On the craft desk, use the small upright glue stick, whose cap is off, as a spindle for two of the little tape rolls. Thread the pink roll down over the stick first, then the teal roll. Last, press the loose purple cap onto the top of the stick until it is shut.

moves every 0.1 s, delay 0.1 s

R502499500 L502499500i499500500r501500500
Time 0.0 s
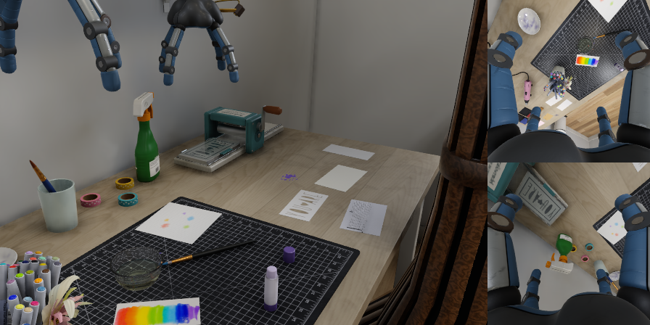C522 R471554530500600500448500415195t500390679i609500679m500609679r391500679e557490591 L434531407500600500552500585195t500610679i610500679m500390679r390500679e514479342

L504503504500501500500t500494500i494500500m500506500r506500500
L508509509500503500500t500488500i488500500m500512500r512500500
L515518516500505500500t500489500i488500500m500512500r511500500
L521527524500505500500t500491500i489500500m500511500r511500500
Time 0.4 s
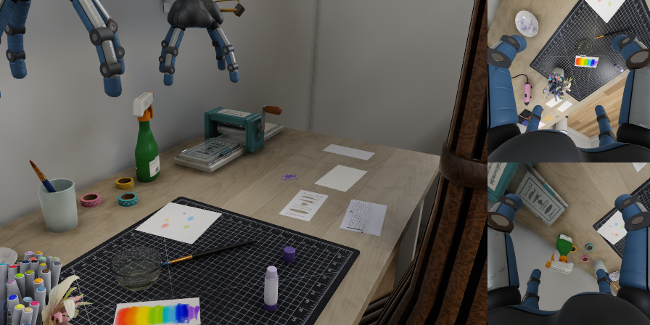C522 R471554530500600500448500415195t500390679i609500679m500609679r391500679e556490590 L437536411501600500556500583178t500599679i598500679m500401679r401500679e515482343

L524532529500506501500t500494500i489500500m500511500r511500500
L526534530500507501500t500495500i489500500m500511500r511500500
L527535531500506500500t500495500i489500500m500511500r511500500e505515511
L527534531500506500500t500493500i489500500m500511500r511500500e502514511
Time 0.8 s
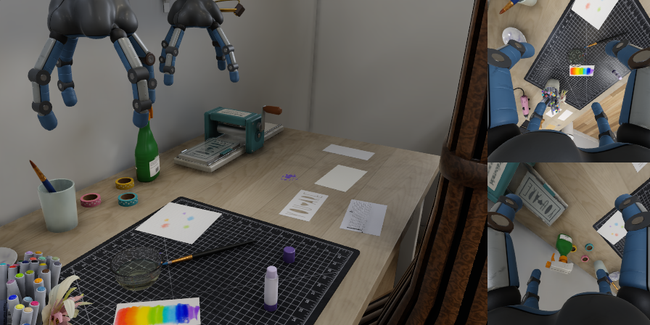C522 R471554530500600500448500415195t500390679i609500679m500609679r391500679e556490590 L448551424500600500563500578158t500591679i586500679m500414679r414500679e519489348

L526534531500507500500t500492500i489500500m500511500r511500500e502515512
L526535530500507500500t500491500i489500500m500511500r511500500e502515514
L525534530501507500500t500491500i488500500m500512500r512500500e502514514
L525533529501506500500t500491500i488500500m500512500r512500500e501514514
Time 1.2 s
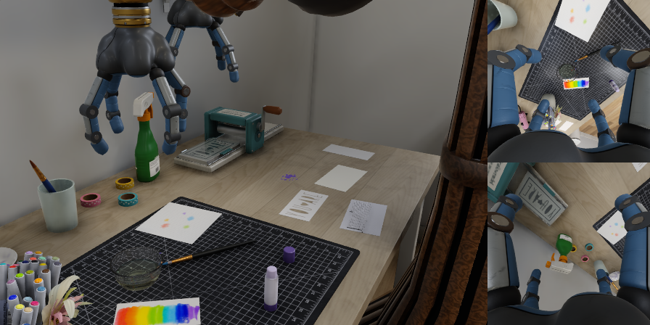C522 R471554530500600500448500415195t500390679i609500679m500609679r391500679e556490590 L459567437500600500571500570134t500581679i572500679m500428679r428500679e520496353

L521527525500505500500t500491500i488500500m500512500r512500500e499512513
L515519517500505500500t500491500i488500500m500512500r512500500e498508510
L510511510t500490500i488500500m500512500r512500500e499504505
Lt500488500i488500500m500512500r512500500
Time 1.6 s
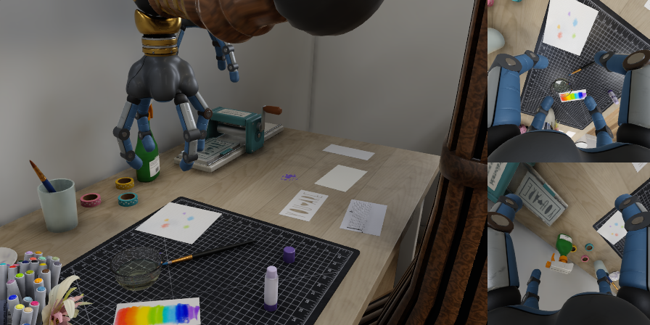C522 R471554530500600500448500415195t500390679i609500679m500609679r391500679e556490590 L465577446500600500576500565108t500569679i558500679m500442679r442500679e520500357

Lt500488500i487500500m500513500r513500500
Lt500488500i487500500m500513500r513500500
Lt500487500i489500500m500511500r511500500
Lt500487500i494500500m500506500r506500500
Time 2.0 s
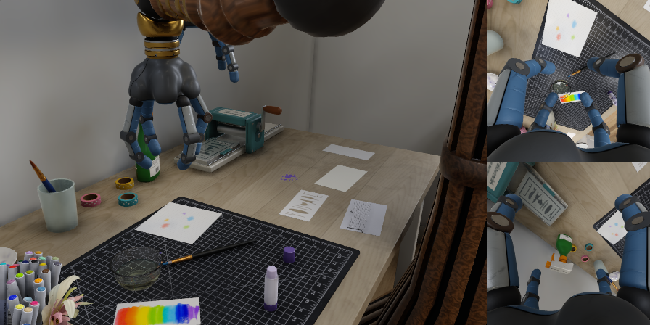C522 R471554530500600500448500415195t500390679i609500679m500609679r391500679e556490590 L465577445500600500576500566077t500554679i543500679m500457679r457500679e520499357

Lt500487500i497500500m500504500r504500500
L502498501t500496499i493500498m500507498r507500498
Lt500491496i484500494m500516494r516500494
Lt500498499i498500499m500501499r501500499
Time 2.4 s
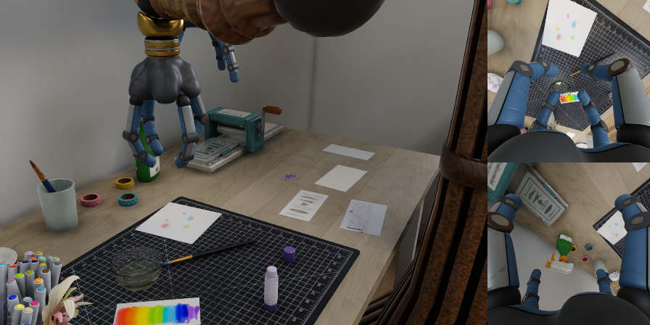C522 R471554530500600500448500415195t500390679i609500679m500609679r391500679e556490590 L465577446500600500576500566057t500542678i534500677m500466677r466500677e520499357

Lt500498501i505500502m500495502r495500502
Li509500503m500491503r491500503
hold
Le510511508
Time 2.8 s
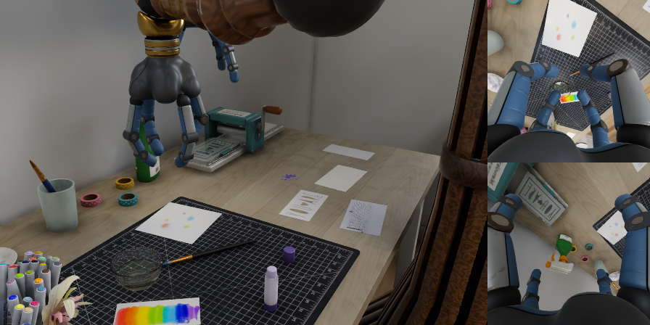C522 R471554530500600500448500415195t500390679i609500679m500609679r391500679e556490590 L465577446500600500576500566060t500540679i539500679m500461679r461500679e520499357

Le521520514
Le523522517
Le522521519
Le521520520
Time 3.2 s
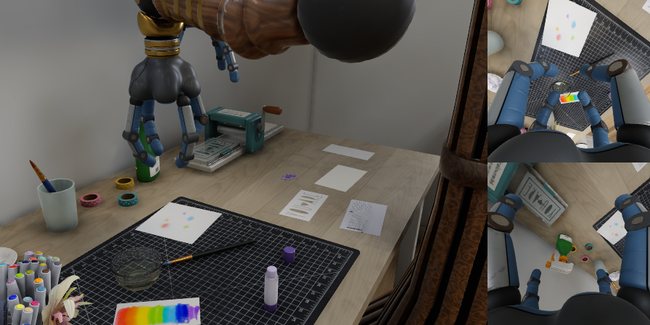C522 R471554530500600500448500415195t500390679i609500679m500609679r391500679e556490590 L466577446500600500576500565060t500540679i539500679m500460679r460500679e530508364

Le520519521
Le519518522
Le518517522
Le517516523
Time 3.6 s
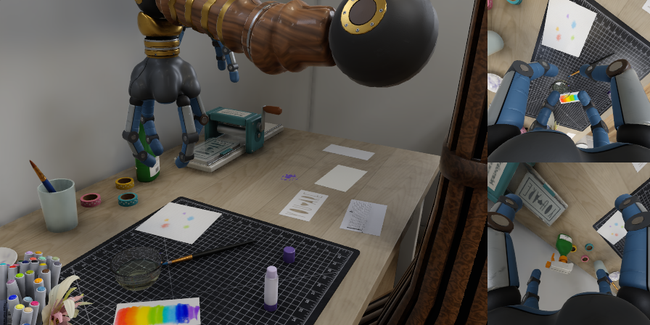C522 R471554530500600500448500415195t500390679i609500679m500609679r391500679e556490590 L465577446500600500576500566060t500540679i539500679m500460679r460500679e540516372

Le516515524
Le516514524
Le515513524
Le513512524
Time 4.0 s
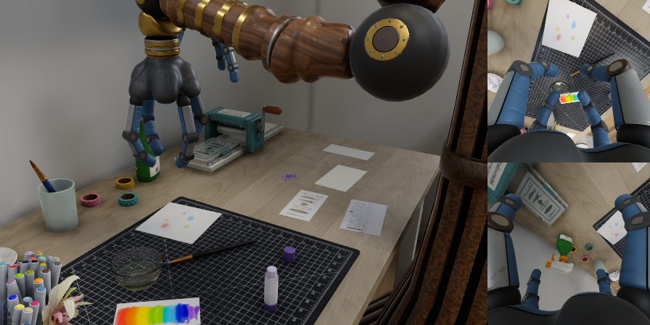C522 R471554530500600500448500415195t500390679i609500679m500609679r391500679e556490590 L465577446500600500576500566060t500540679i539500679m500460679r460500679e547522382

Le512511524
Le512510524
Le511509524
L502499500e510508523
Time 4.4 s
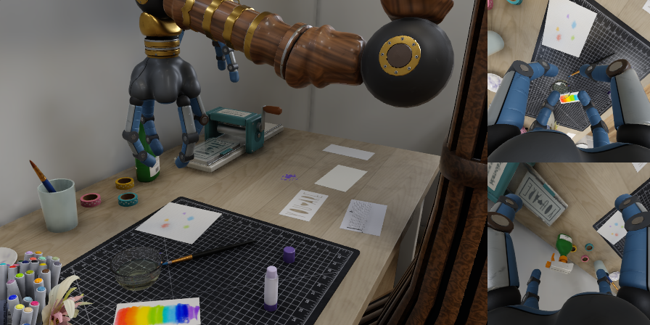C522 R471554530500600500448500415195t500390679i609500679m500609679r391500679e556490590 L466577446500600500576500565060t500540679i539500679m500460679r460500679e553526392

Le509507522
Le507506521
Le506506520
Le506505520
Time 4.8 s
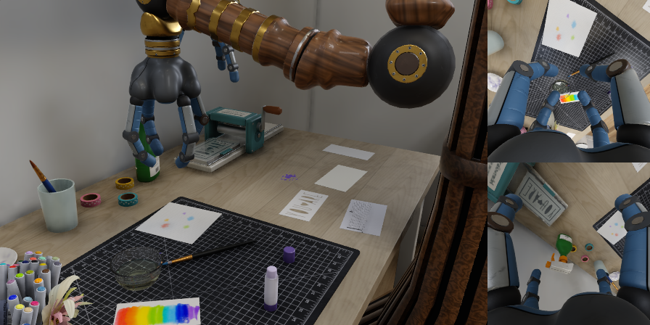C522 R471554530500600500448500415195t500390679i609500679m500609679r391500679e556490590 L466577446500600500576500565060t500540679i539500679m500460679r460500679e557528400

Le505504519
Le503503516
hold
hold
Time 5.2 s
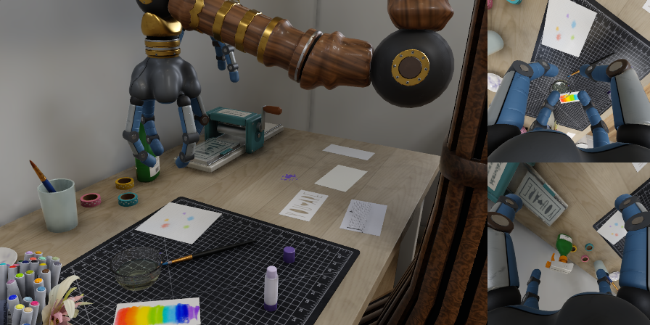C522 R471554530500600500448500415195t500390679i609500679m500609679r391500679e556490590 L466577446500600500575500566060t500540679i539500679m500460679r460500679e559529405

R503499501 L495502506
R506499502 L487506512500501500500
R510500503 L477510520500502500500
R514500505 L469512526500503501500
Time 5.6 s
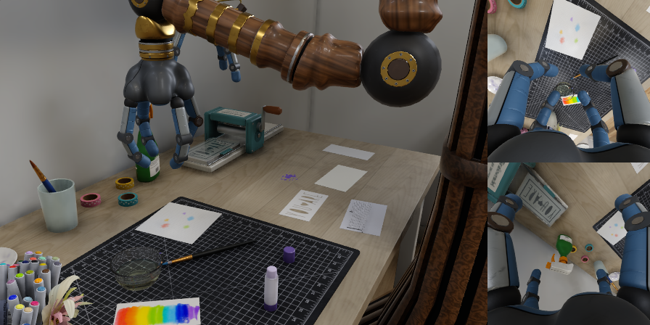C522 R474554530500600500448500415195t500390679i609500679m500609679r391500679e558491591 L459580450501600500577499564060t500540679i539500679m500460679r460500679e554531413

R517499507 L465512530500505501500
R520499507 L463512530500507501500
R524500506 L461511530499508501500
R525499506 L461509530499508501500
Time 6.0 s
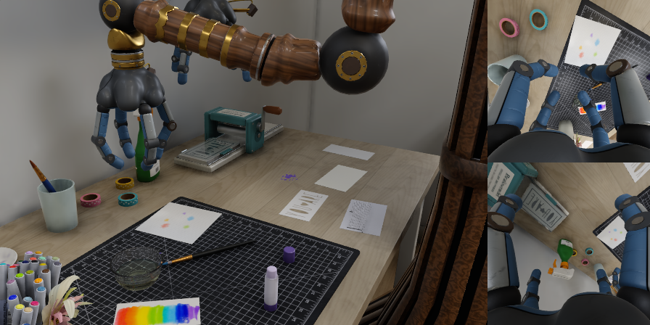C522 R482554533500600500448500415195t500390679i609500679m500609679r391500679e566494595 L442586464501600500583499556060t500540679i539500679m500460679r460500679e542530437

R524499507 L460508530500509502500
R522499507 L459508529500509502500
R518500505 L459509528500508501500
R514500503 L460512527500508502500
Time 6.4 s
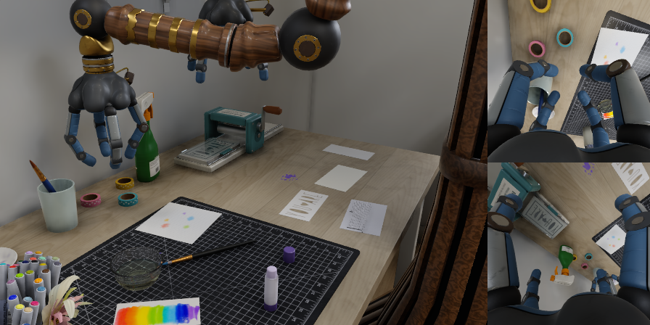C522 R491554536499600500448499415195t500390679i609500679m500609679r391500679e574497598 L424590477502600500589498545060t500540679i539500679m500460679r460500679e526523457

R511500502 L463520525500506502500
R507499502 L469528521500504502500
R504499500 L479536514500503502500
L489540507
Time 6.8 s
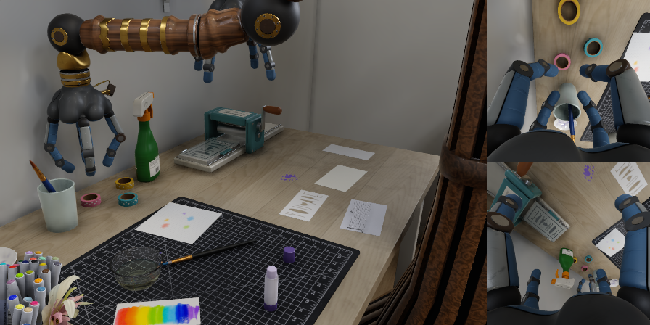C522 R494554537500600500448500415195t500390679i609500679m500609679r391500679e577497599 L410603486501600500592499538060t500540679i539500679m500460679r460500679e511514466

L496534502
L500523500
L502511499
hold
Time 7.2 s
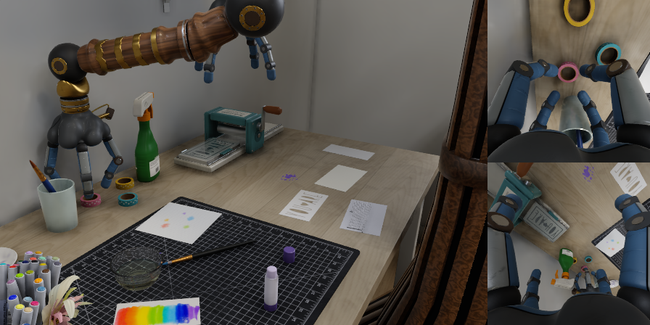C522 R494554537500600500448500415195t500390679i609500679m500609679r391500679e577497599 L409614487500600500592500538060t500540679i539500679m500460679r460500679e507512465

hold
hold
hold
hold
L501500499
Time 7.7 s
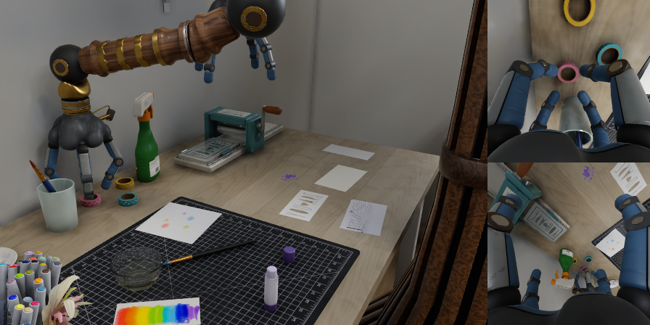C522 R494554537500600500448500415195t500390679i609500679m500609679r391500679e577497599 L409614487500600500592500538060t500540679i539500679m500460679r460500679e507513465

R502499499 L501500498
hold
hold
hold
L501500500
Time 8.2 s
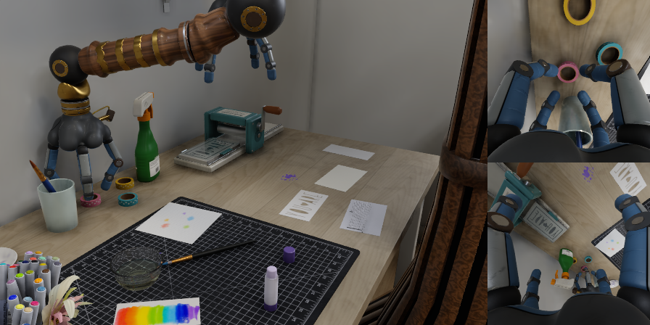C522 R494554537500600500448500415195t500390679i609500679m500609679r391500679e577497599 L409614487500600500592500538060t500540679i539500679m500460679r460500679e507513465

L500501502
R501499500 L499502503
L499502503
L500503502
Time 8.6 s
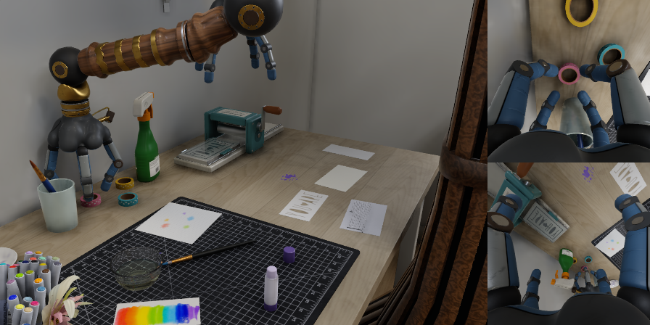C522 R494554537500600500448500415195t500390679i609500679m500609679r391500679e577497599 L408615488500600500592500538060t500540679i539500679m500460679r460500679e505512465

L501504500
L501505499
L501505499
L501504500
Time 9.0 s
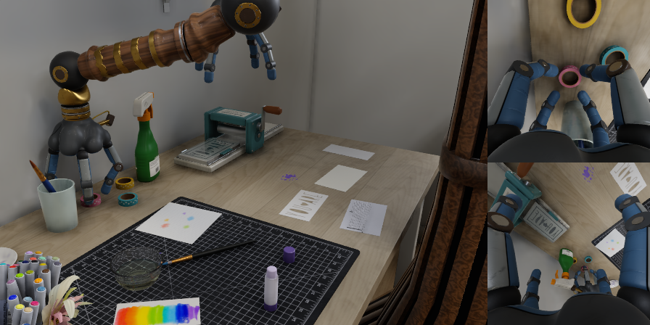C522 R494554537500600500448500415195t500390679i609500679m500609679r391500679e577497599 L408618488500600500592500538060t500540679i539500679m500460679r460500679e504511465

L502504500
L501504499
L501504499
L501504500
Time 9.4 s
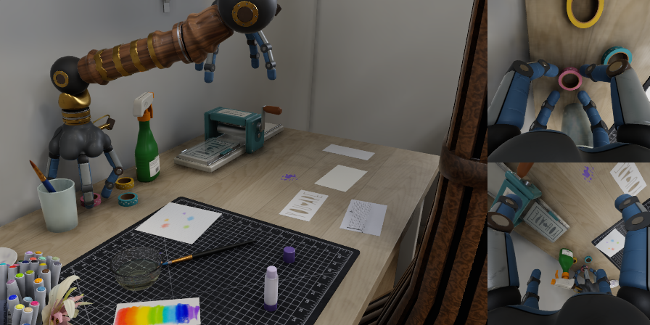C522 R494554537500600500448500415195t500390679i609500679m500609679r391500679e577497599 L408620488500600500592500538060t500540679i539500679m500460679r460500679e503510465

L501504500
L501504500
L501504500
L501499499
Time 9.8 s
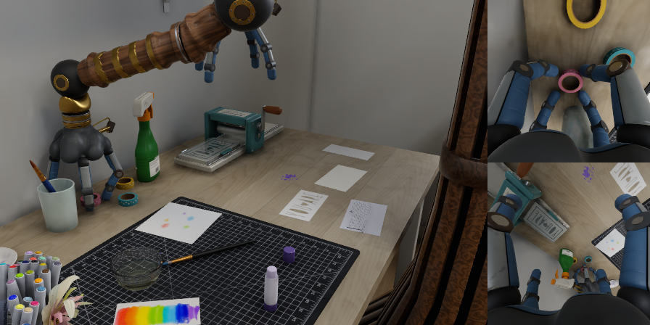C522 R494554537500600500448500415195t500390679i609500679m500609679r391500679e577497599 L408622488500600500592500538060t500540679i539500679m500461679r460500679e501509465

hold
hold
L501499500
hold
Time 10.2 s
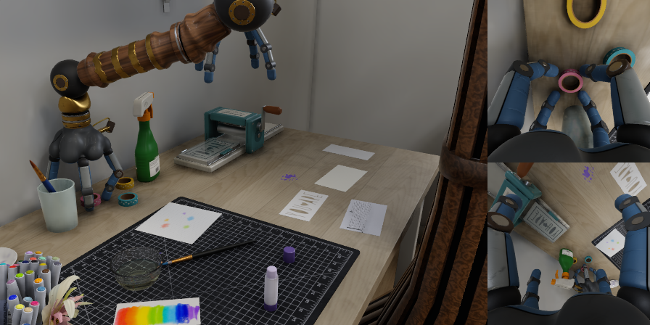C522 R494554537500600500448500415195t500390679i609500679m500609679r391500679e577497599 L408622488500600500592500538060t500540679i539500679m500460679r460500679e502510465

Lt500499500
Lt500495500i496500500m500504500r505500500
Lt500490500i490500500m500510500r510500500
Li492500500m500508500r508500500
Lt500495498i493500497m500507497r507500497
Lt500491496i487500494m500514494r513500494
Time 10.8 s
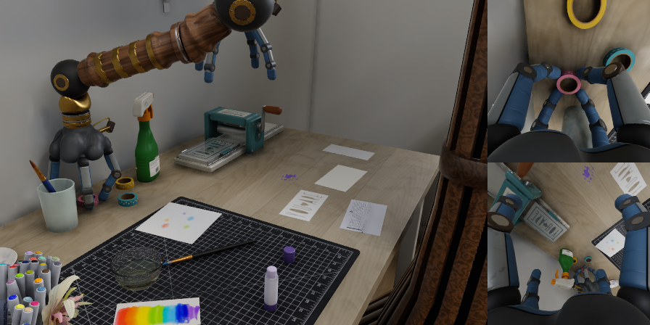C522 R494554537500600500448500415195t500390679i609500679m500609679r391500679e577497599 L408622488500600500592500538044t500531679i532500679m500468679r468500679e502510465

Lt500488494i483500492m500518492r517500492
L502494499i485500494m500516493r515500494
L502485499
L503474499
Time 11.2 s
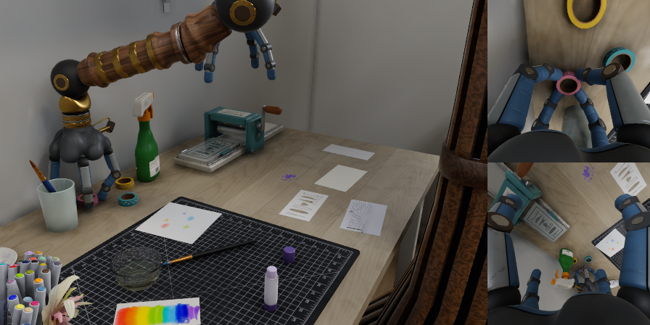C522 R494554537500600500448500415195t500390679i609500679m500609679r391500679e577497599 L408620488500600500592500538041t500530678i529500677m500470678r471500677e504511465

L505462497
L510455492
L517454485
L525461478500502499500
